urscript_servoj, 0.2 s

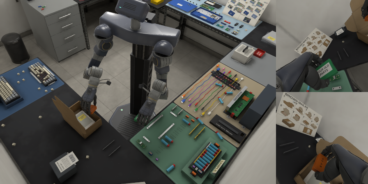R joints 41 28 -67 124 4 -89 36, 467 -108 972, 22 9 -97, 98 2 22, 57, tips 14 11 124, 20 84 126, 4 83 126, -13 79 122, -28 80 109. L joints 51 11 -39 134 21 -94 -8, 418 223 981, 21 -3 -98, -97 14 -21, 49, tips 15 -13 124, 21 -77 126, 4 -76 125, -13 -77 122, -28 -73 109. Torso joints 589. Base. Camera 1119 459 2075, -62 -24 -75, -39 92 3
servoj([0.7110, 0.4822, -1.1625, 2.1654, 0.0691, -1.5452, 0.6283]) # right
rq_move(103) # right
set_thumb([0.014, 0.011, 0.124]) # right
set_index([0.020, 0.084, 0.126]) # right
set_middle([0.004, 0.083, 0.126]) # right
set_ring([-0.013, 0.079, 0.122]) # right
set_little([-0.028, 0.080, 0.109]) # right
servoj([0.8968, 0.1927, -0.6735, 2.3383, 0.3623, -1.6338, -0.1331]) # left
rq_move(124) # left
set_thumb([0.015, -0.013, 0.124]) # left
set_index([0.021, -0.077, 0.126]) # left
set_middle([0.004, -0.076, 0.125]) # left
set_ring([-0.013, -0.077, 0.122]) # left
set_little([-0.028, -0.073, 0.109]) # left
set_torso([0.589])
set_base([0.000, 0.000, 0.0000])

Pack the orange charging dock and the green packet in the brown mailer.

servoj([0.7093, 0.4830, -1.1621, 2.1655, 0.0687, -1.5461, 0.6295]) # right
rq_move(143) # right
set_thumb([0.014, 0.029, 0.122]) # right
set_index([0.020, 0.076, 0.125]) # right
set_middle([0.004, 0.075, 0.124]) # right
set_ring([-0.012, 0.077, 0.122]) # right
servoj([0.8977, 0.1925, -0.6729, 2.3383, 0.3632, -1.6336, -0.1341]) # left
rq_move(164) # left
set_thumb([0.015, -0.023, 0.123]) # left
set_index([0.021, -0.072, 0.125]) # left
set_middle([0.004, -0.071, 0.124]) # left
set_little([-0.028, -0.074, 0.109]) # left
set_base([-0.011, -0.013, -0.1130])
